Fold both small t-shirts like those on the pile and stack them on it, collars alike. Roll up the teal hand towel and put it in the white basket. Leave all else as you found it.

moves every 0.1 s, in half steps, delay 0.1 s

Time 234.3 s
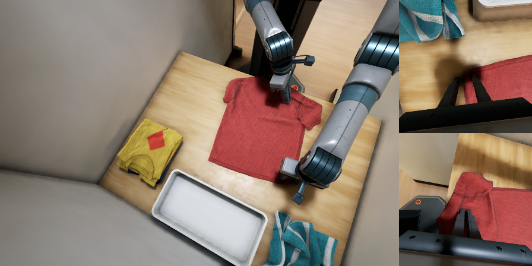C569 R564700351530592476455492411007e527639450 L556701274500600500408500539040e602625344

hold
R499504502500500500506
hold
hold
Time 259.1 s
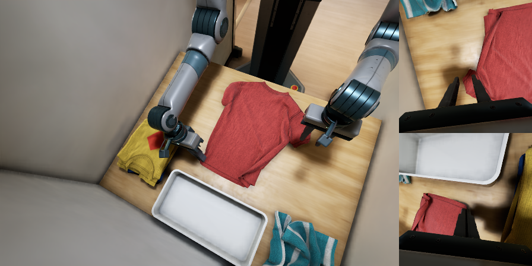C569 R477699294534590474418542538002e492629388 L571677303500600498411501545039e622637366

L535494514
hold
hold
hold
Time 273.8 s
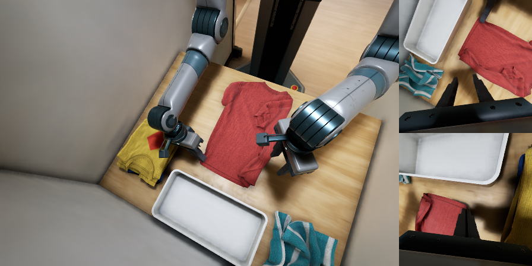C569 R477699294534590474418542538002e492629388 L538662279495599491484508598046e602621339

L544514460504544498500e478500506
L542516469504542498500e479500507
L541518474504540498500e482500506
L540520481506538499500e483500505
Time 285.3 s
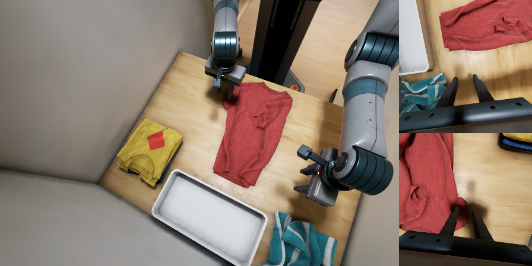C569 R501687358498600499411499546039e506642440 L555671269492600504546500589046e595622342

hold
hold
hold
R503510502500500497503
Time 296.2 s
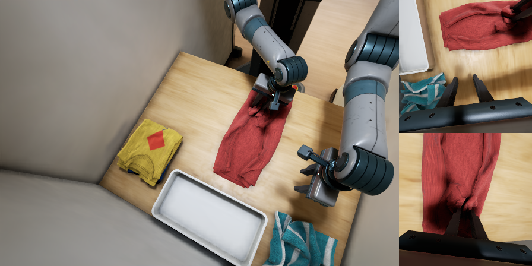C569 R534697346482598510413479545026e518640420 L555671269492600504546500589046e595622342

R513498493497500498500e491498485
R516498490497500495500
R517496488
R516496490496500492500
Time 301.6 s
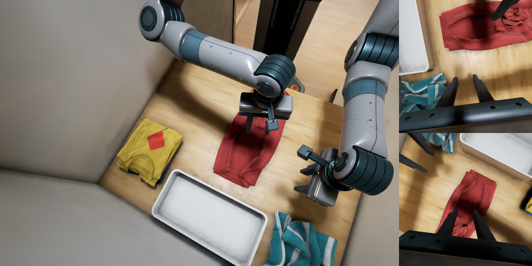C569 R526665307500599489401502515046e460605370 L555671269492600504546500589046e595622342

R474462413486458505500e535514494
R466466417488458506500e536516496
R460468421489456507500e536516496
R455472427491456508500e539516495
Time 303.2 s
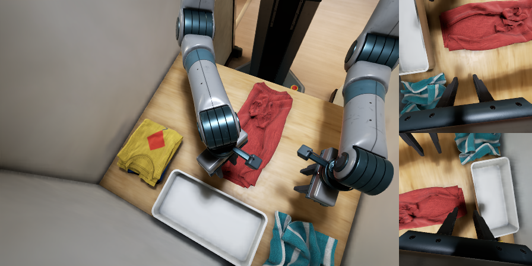C569 R498662278505599487428494431046e482614369 L555671269492600504546500589046e595622342

R474534520508466499500e526506500
R479534524507468498500e523504500
R483532525507472498500e523504500
R487528523507474498500e520502498
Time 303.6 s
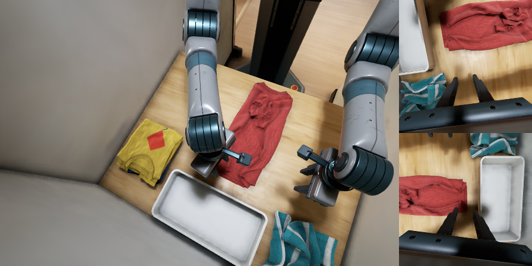C569 R494668281508599493442499419046e486615370 L555671269492600504546500589046e595622342

R488524521505478497500e515502497
R494520518505482497500e514500495
R495516516504488498500e510500497
R497510510503492500500e507498495
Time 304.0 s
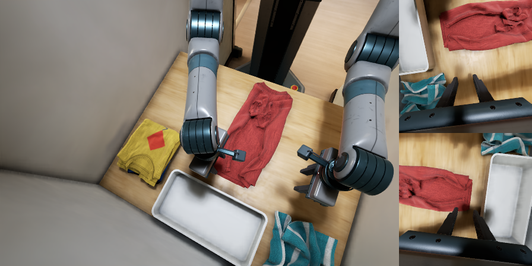C569 R493671284510599497451502413046e489616371 L555672269492600504546500589046e595622342

Re504496495
R499500504500498500500
hold
hold
hold
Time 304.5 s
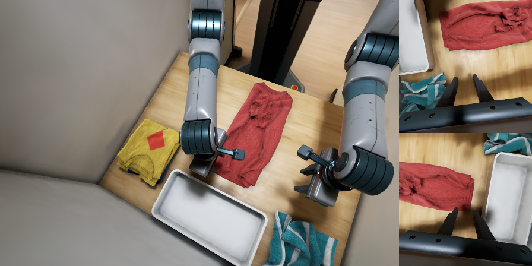C569 R492673285511599498454503411046e490617371 L555671269492600504546500589046e595622342

L499498502
L486498502
L459500501502500501500
L423502501503502502500e461470475
L389504502e442458464
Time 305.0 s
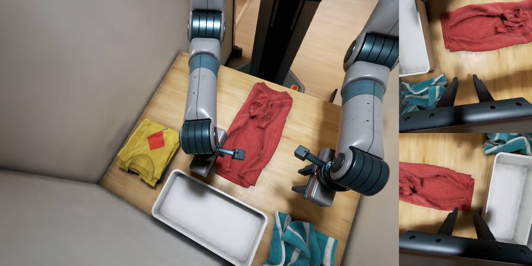C569 R492673285511599498454503411046e490617371 L552672269492600504546500589046e594622342

L367504505504502501500e434446461
L360502510504500501500e427440460
L368500513e427438463
L392498515503498500500e438444469
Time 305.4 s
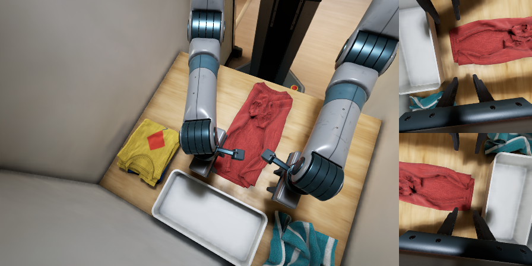C569 R492673285511599498454503411046e490617371 L533673269492599507547497588046e585615337

L423498514501498498500e453456479
L455496508
hold
hold
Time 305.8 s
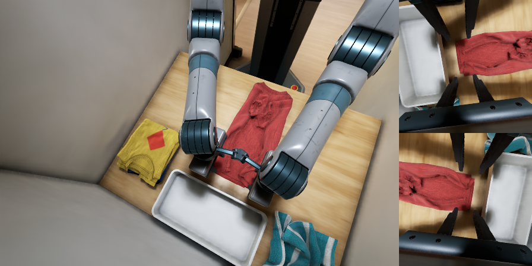C569 R492673285511599498454503411046e490617371 L521673270493599508546496589046e577608334

hold
L500498503
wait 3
R502500501 L502500501
R502510501e498508493 L503510502e497508495
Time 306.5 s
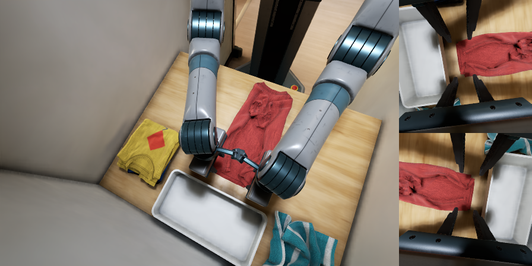C569 R492673285511599498454503411046e490617371 L520673270492599508546496589046e577608334

R500528503e499526494 L503526502e497524495
R500548503e499542494 L503548502e497540495
R500564503e501550496 L500562503e497548495
R502564501e499552494 L500564503e497550495
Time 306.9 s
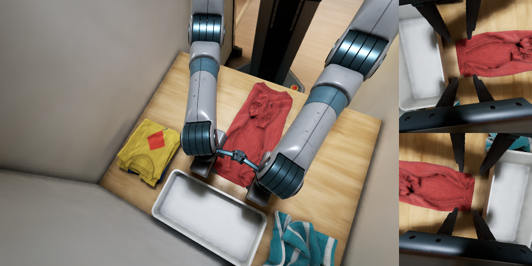C569 R492677285511599498454503411046e489620371 L520677271492599508546496589046e577611334

R502560501e499552494 L500560503e497550495
R500554503e499552494 L502556501e497550495
R500546503e499552494 L502546501e498550493
R500530503e498540493 L502530501e498540493
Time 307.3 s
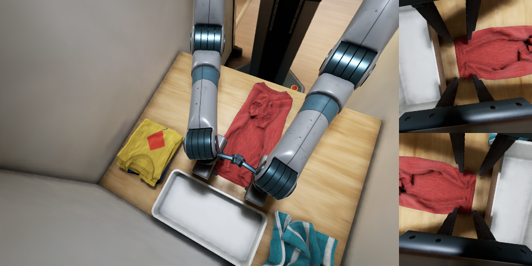C569 R492686285511599498454503411046e490629371 L520686271492599508546496589046e577620334

hold
hold
hold
hold
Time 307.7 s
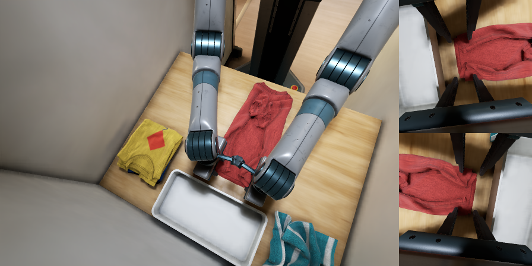C569 R492690285511599498454503411046e489634371 L520690270492599508546496589046e577625334

R502508501503500500503 L499508502501500498503
R501518498506500499506 L497518500504500495506
R502530497508500499500 L494528501505500494500
R504536495510500497500 L494534501506500492500
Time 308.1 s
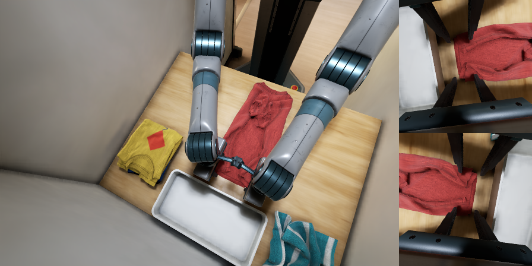C569 R492692285511599500454505411052e489634370 L520692270494599509546495589052e576625333

R502534497 L496536502
R503532500504500498500 L499532502504500498500
R503528502 L502528504503500500500
R502524501 L502524504
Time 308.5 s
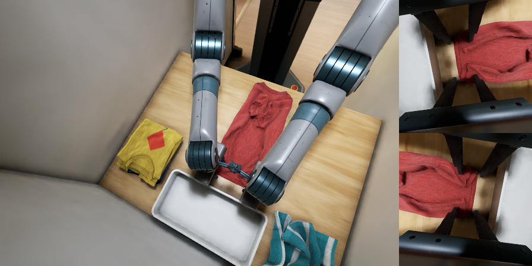C569 R492697284512599504454509412052e490631367 L519697270496599512546491589052e573620330

R502520501 L502518504
R502514501 L502514501
R502508501
L502504501
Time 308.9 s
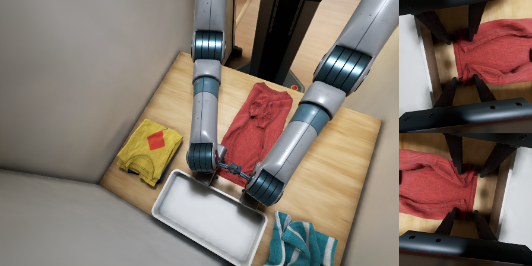C569 R492700284512599504454509412052e490631367 L519700270496599513546490589051e572618330

hold
hold
hold
R502504504503500500493 L503502505501500498494
R504504508504498498487 L505502507501500498488
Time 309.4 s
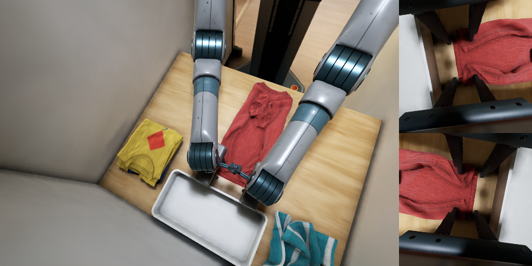C569 R492700284512599504454509412052e490631367 L519700270496599512545491589051e571618329

R505502509 L505502509
R507502513504500498492 L506502512504500498481
R509502515504500498500 L507502513
R507502513504500498494 L507500513504500498492
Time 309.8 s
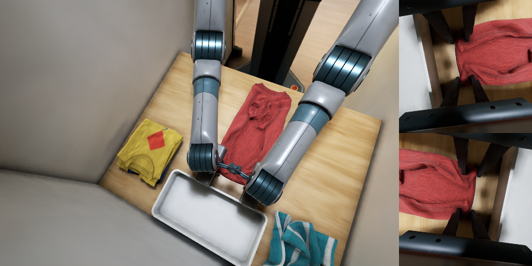C569 R493700284512599505454510412031e490630366 L519701271497599513545490589033e572618330

R507502513 L509500515
R506500512502500497493 L507500513503500500494
R507500513502500497500 L507500513503500500500
R506500512504500498493 L507500513504500498493
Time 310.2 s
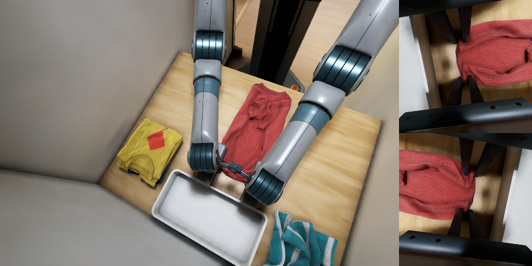C569 R493700286513599507455512412019e490631367 L520701272498599514545488588019e572619330

R506500512 L507500513
R506502512503500500496 L507500511502500497496
R506502512503500500500 L507500511
R506502512503500500495 L509500512503500500500
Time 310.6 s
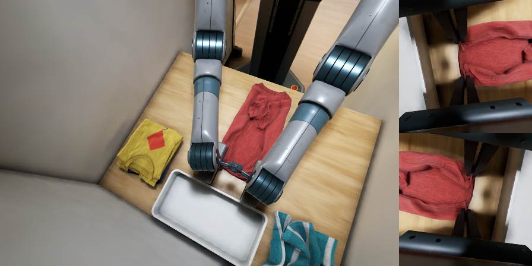C569 R494700287514599508455514412007e490631367 L521700273499599516545486588008e572619330

R505502514504500498500 L507500513503500500500
R505502514 L507500513
L505500509501500498500
L505502507501500498500
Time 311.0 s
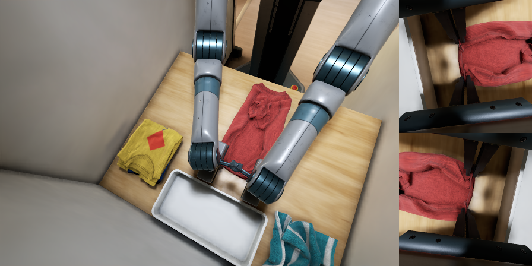C569 R495700288515598509455515412004e491631367 L521700275499598517545485588008e572620331

hold
L503500505
L503500505
hold
hold
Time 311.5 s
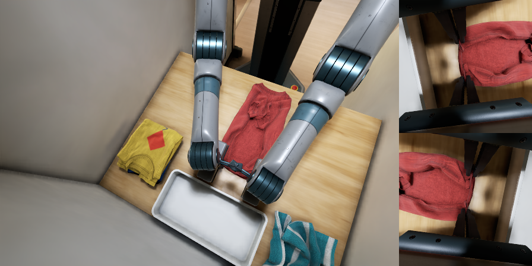C569 R495700289515598510455515412004e491632368 L521700275499598518545485588008e572620331

R501494506499500502500 L505494504499500502500
R501486506496500502500 L503486502496500502500
R501472506490500503500 L505472504492500504500
R500456503485500503500 L502456504488500509495
R502442501481500505500 L502442504484500510500
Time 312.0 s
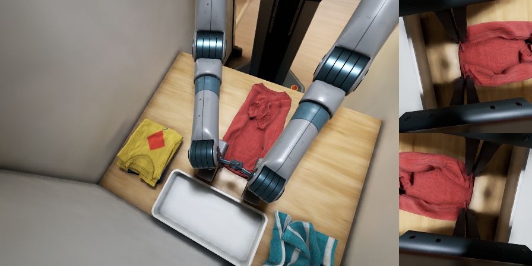C569 R495700289514599509455514412004e491633369 L521700275499599517545486588007e574622332

R502434504479502507500 L502434504483500512500
R502430504479502507500 L502430504481500511500
R502430504479500507500 L503428502481500511500
R500428503479500507500 L502428504481500511500
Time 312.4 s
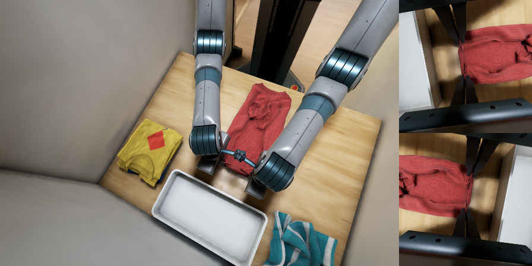C569 R495691289512599499454504411004e490638375 L521691275493599509546495589004e579630337

R502426501479500507500e504514518 L502426504481500511500
R502420501478500508500e505512514 L502420504480500512500
R503414502478500508500e504508511 L503414502479500514500
R505410504479500511500e501506508 L505410504479500514500
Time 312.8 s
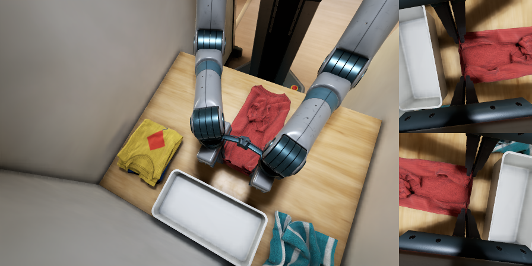C569 R495679289508599486454491411004e490640379 L522679275487599497546508589004e582635341

R502408504479500511500e498504506 L505408504479500514500
R503408502479500511500e498502503 L505410504480500512500
R503412502479500511500e497500500 L503412502480500512500
R503420502480500510500 L503420502481500511500
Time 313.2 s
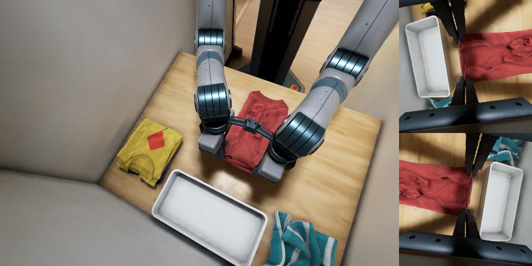C569 R495665289502597475455479413004e490642380 L522665276480597486545522587004e585637343

R503430502484500508500 L502430504483500509500
R503444502486500505500 L502446504487500507500e498500503
R500460503491500505500 L500460503
R500476503 L502476501495500503500
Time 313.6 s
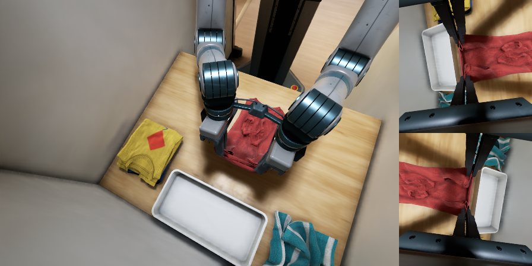C569 R496655290498594467456469415004e490641380 L522655276475594478543531585004e586638344

hold
hold
R502496501
hold
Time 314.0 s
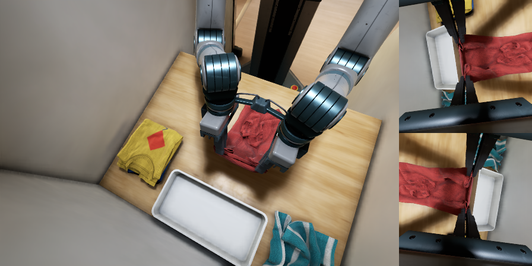C569 R496652290497593464457466416004e490641380 L523652276474593476543534584004e586638344

hold
R505500509497500500500 L504500511
R511504519 L511504519496500502500
R520512533493500502500 L518510535495502503500
R527518547493500502500 L527518547493502505500
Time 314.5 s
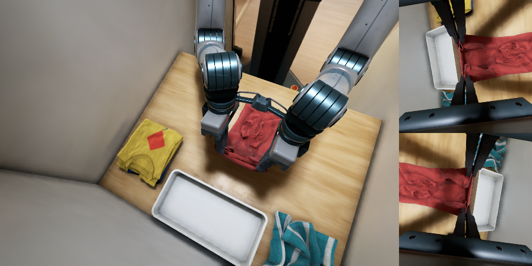C569 R497652291497593463457465417004e490642381 L523652277473593475543535584004e586639345

R534524560492500504500 L534524560493502505500
R540528569492500504500 L540528569493500505500
R540532572 L540530572493500505500
R540532572495500503500e523538574 L540532572e545544573
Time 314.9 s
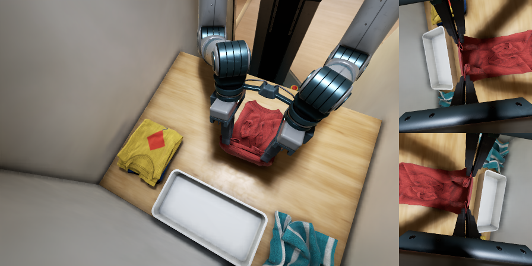C569 R501656299495591459458461418004e492647390 L528656286471591472542539582004e592645353

R538530568 L538532568
R538530565 L536532564499500502500
R536530564 L535530563
R535532563 L535530563
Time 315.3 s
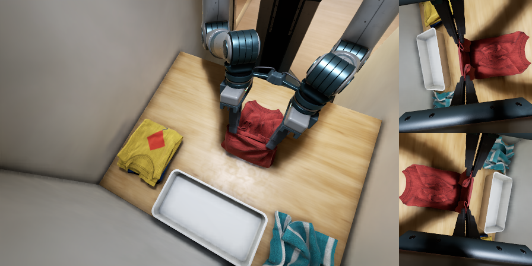C569 R507661310494590458458459419004e495653401 L534661296469590470542541581004e599652364

R533532564 L535532563
R533534564 L536532564e539524564
R533534564 L533536564e539522566
R533536561 L532536563e539518566
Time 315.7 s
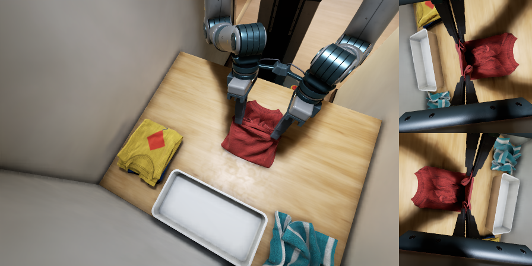C569 R512666319494590458458459419004e497656411 L539666305469590470542541581004e606656373

R532538560 L532538560e543516565
R531542557 L531542557e546514564
R530548556501500498500 L530546556501500498500e545512563
R529552553504500498500 L528552555504500498500e543508562
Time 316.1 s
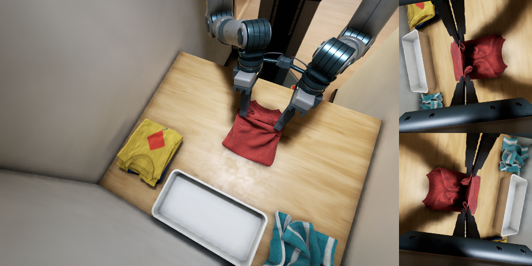C569 R517672328494590458458459419004e499658421 L544672314469590470542541581004e612658383

R526558551505500497500 L526558551505500497500e538506558
R525562550508500496500 L525564550508500496500e536504554
R523564546508500496500 L524564544508500496500e531504547
R519560540508500496500 L520560539508500496500
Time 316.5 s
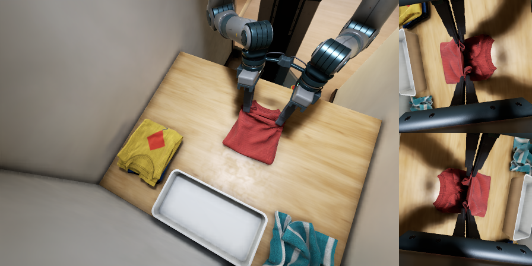C569 R521681336495592461457463418004e501660432 L548681322471592473542537583004e618660392

R517556534508500496500 L515554532508500496500
R513550528507500495500 L513550528508500496500
R511546521507500495500 L510546523508500496500
R508542519507500495500 L511542519
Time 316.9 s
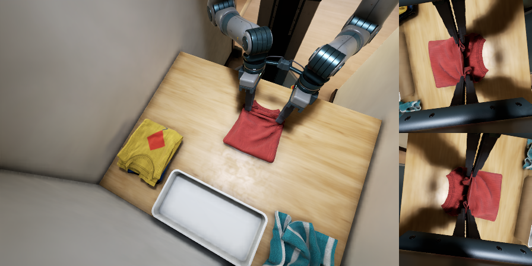C569 R524690341497594465457467416004e501660438 L550690327473594477543533584004e622660398

R506536515 L509536515505500497500
R506526512504500498500 L507526511
R504516508
hold
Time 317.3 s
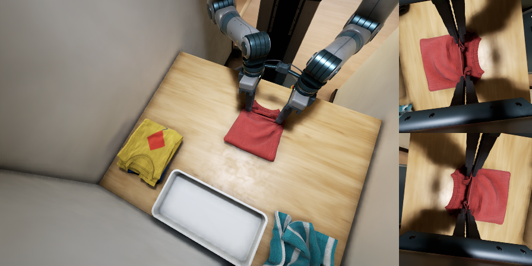C569 R524695342499594467456470415004e501660441 L551695329474594480543530585004e624660400

L500502503
hold
L500500503
hold
R500498503500500500510 L500500503500500500510
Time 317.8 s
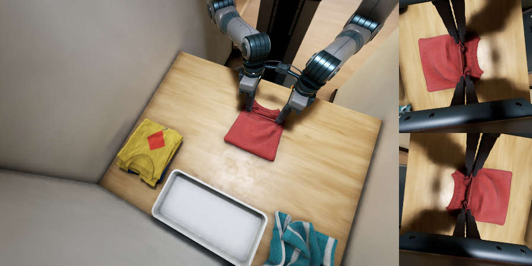C569 R525696343499595468456471415004e501660441 L551696329474595480543530585004e624660400

R500498503500500500504 L500500503500500500504
R500500503501500498511 L500500503501500498503
R502500504 L502500504
R503500505503500500509 L503500505503500500508
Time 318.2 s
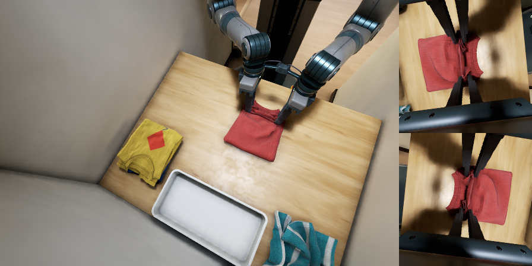C569 R525696343499595468456471415018e501660441 L551696329475595480544529585017e624660400

R504500508 L504500508
R505500509503500500500e510500503 L505500509503500500500
R507502513 L507500513
R509500517504500498500 L509500517504500498500
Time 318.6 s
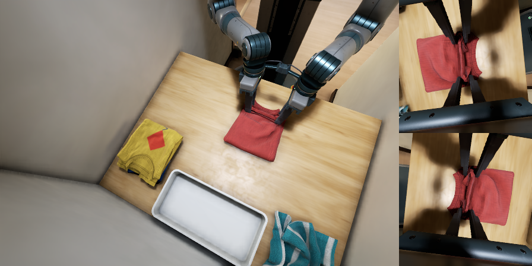C569 R525696344500595469456472415024e502660441 L552696330475595482544528586024e624660400

R512500524504500498500 L512500524504500498500e502500514
R513500528505500497500 L513500528505500497500e502500517
R513500528 L513500528e504500518
R513498525 L513498525e506498515
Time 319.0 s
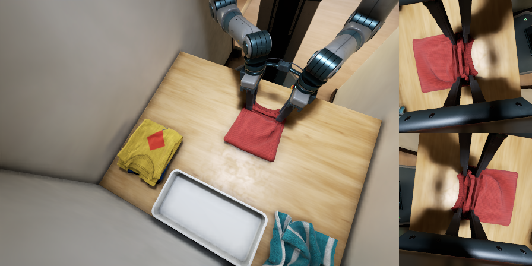C569 R527696347501596471456475414024e503660443 L554697333476596484544526586024e625660402

R511490519 L510490520e504500508
R507478513 L506478515e499500502
R505462509 L504462511e492500494
R504450508 L502450507e487500487
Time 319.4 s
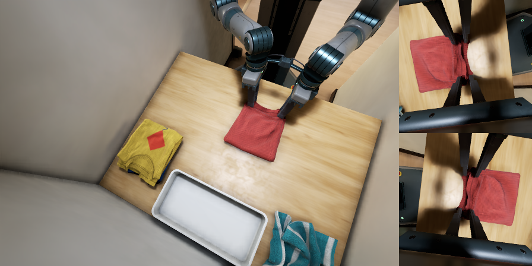C569 R528695350501596472455475414024e504660445 L555695336477596485544525586024e626660404

R502444504 L502442504e484500482
R500444503501500498504 L502444501501500498504e479500478
R495450493503500500500 L498452493
R489460481504500501508 L489460481504500498507
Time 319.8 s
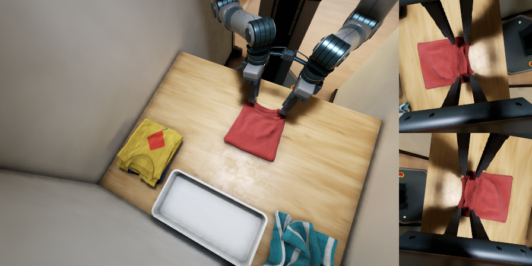C569 R529687350502596472455476414028e506660442 L555687337477596485544525586028e624660402

R480466464506500502500 L480466464
R474472449509500502500 L473470451507500498500
R478478457e466496423 L478478457
Re434494438
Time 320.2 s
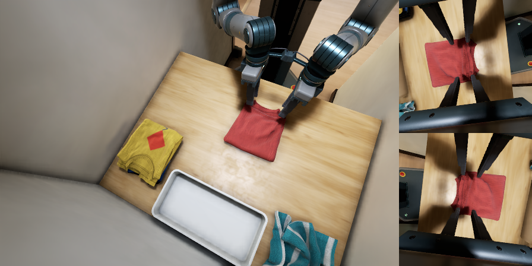C569 R526682346501597474455477413035e506660434 L553682332477596486544523587035e618660395

Re407490453 L495494491
Re395486459
Re394482457
Re393476455
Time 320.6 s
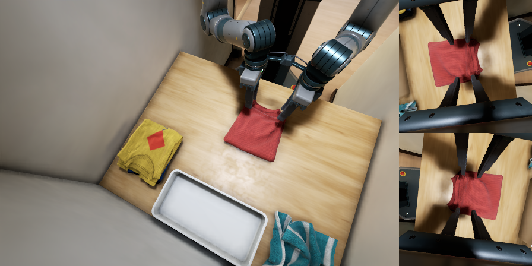C569 R525681343500597476456479413035e495659425 L551681329478597488544521587035e615659390

R500500500e397472453
Re400466450
Re404462448
Re406458444
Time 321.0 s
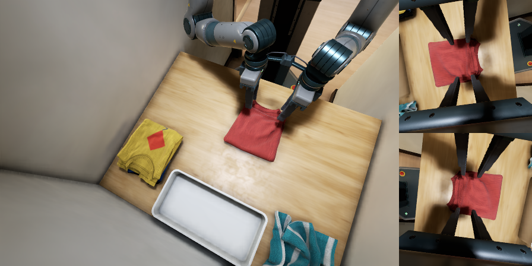C569 R525681342500597476455479413035e479655418 L551681329478597488544521587035e615659390

Re410452443
Re414448441
Re418444439
Re425440436
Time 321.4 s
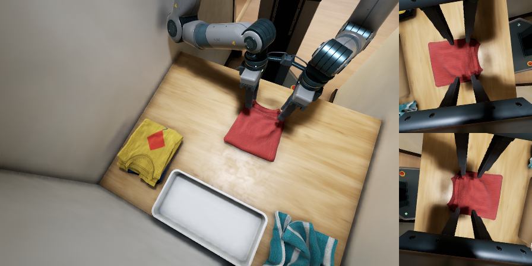C569 R525681342500597476455479413035e465648409 L551681329478597488544521587035e615659390

Re429438435
Re433434433
Re439430432
Re445426431
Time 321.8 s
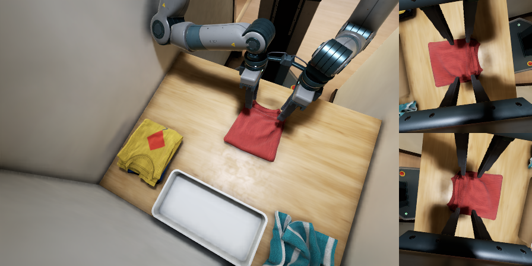C569 R525681342500597476456479413035e455639399 L551681329478597488544521587035e615659390

Re450424431
R497496495503500500507e454420429 L497496495501500498508
R486492476506500499500e462424432 L487492475504500498500
R476486459507502501504e473436443 L478486457504500498504
